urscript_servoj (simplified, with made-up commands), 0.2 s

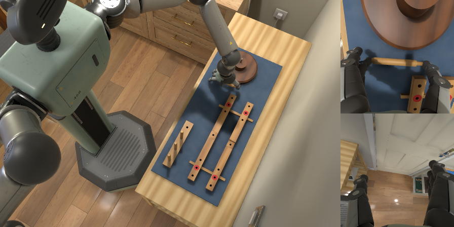R joints 137 1 105 138 77 -16 -159, 446 -490 455, 74 -11 -67, 17 -92 34, 126, tips 0 -75 145, 23 74 147, 0 74 147, -23 74 147. L joints 72 58 -111 83 -56 -19 -61, 480 483 47, 4 23 -97, 100 4 6, 109, tips 0 65 146, 23 -79 145, 0 -62 147, -23 -79 145. Torso joints 886. Base. Camera 614 -245 1417, -19 30 -93, 86 51 -1
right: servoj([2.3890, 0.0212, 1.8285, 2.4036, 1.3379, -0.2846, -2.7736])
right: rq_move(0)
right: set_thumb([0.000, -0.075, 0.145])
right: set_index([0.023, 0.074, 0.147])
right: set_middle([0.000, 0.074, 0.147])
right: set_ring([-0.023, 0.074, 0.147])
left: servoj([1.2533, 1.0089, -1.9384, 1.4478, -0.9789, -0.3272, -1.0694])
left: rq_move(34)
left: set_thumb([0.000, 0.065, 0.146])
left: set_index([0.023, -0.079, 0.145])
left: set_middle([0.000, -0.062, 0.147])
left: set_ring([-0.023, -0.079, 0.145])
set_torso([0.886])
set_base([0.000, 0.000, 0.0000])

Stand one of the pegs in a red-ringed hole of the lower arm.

right: servoj([2.3913, 0.0179, 1.8255, 2.4030, 1.3377, -0.2804, -2.7700])
left: servoj([1.2660, 1.0286, -1.9340, 1.4712, -0.9819, -0.2895, -0.9067])
left: rq_move(65)
left: set_thumb([0.000, 0.055, 0.148])
left: set_index([0.023, -0.078, 0.145])
left: set_middle([0.000, -0.046, 0.149])
left: set_ring([-0.023, -0.078, 0.145])
set_torso([0.884])
set_base([0.000, 0.000, -0.0002])
